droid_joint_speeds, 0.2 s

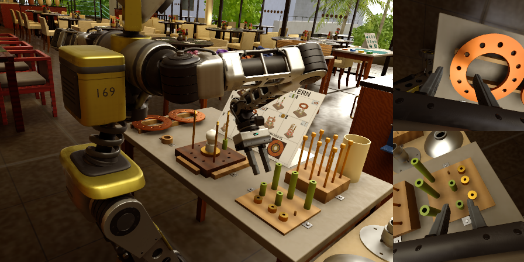R joints 100 24 -131 110 -93 92 2, 351 -240 848, -9 -64 -76, -99 15 0, 35. L joints 100 100 -124 128 -106 72 -58, 261 395 832, 0 0 -100, 100 2 0, 60. Torso joints 397. Base. Camera -325 -745 1297, 58 72 -38, 79 -61 7

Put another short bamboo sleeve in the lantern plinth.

[-0.01, 0.01, 0.00, 0.00, -0.02, 0.00, 0.00, 0.68, 0.00, 0.00, 0.01, 0.00, 0.00, 0.01, 0.00, 0.45, -0.002, 0.000, 0.000, 0.00]
